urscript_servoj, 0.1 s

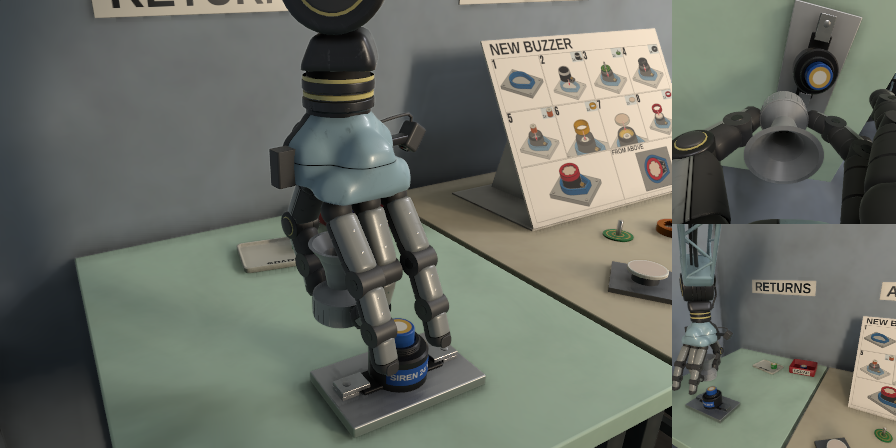R joints 61 47 79 134 -62 54 -133, 511 10 105, 1 0 -100, -98 -22 -1, 46, tips 0 -36 175, 30 100 175, 0 33 178, -30 99 174. Torso joints 477. Camera 90 199 374, 84 -37 -39, -41 -91 -2
servoj([1.0677, 0.8232, 1.3757, 2.3398, -1.0854, 0.9495, -2.3209])
rq_move(179)
set_thumb([0.000, -0.036, 0.175])
set_index([0.030, 0.100, 0.175])
set_middle([0.000, 0.033, 0.178])
set_ring([-0.030, 0.099, 0.174])
set_torso([0.477])

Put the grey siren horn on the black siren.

servoj([1.1884, 0.8559, 1.4235, 2.3810, -1.1074, 0.9824, -2.5205])
rq_move(204)
set_thumb([0.000, -0.006, 0.166])
set_index([0.030, 0.098, 0.175])
set_middle([0.000, -0.011, 0.159])
set_ring([-0.030, 0.095, 0.176])
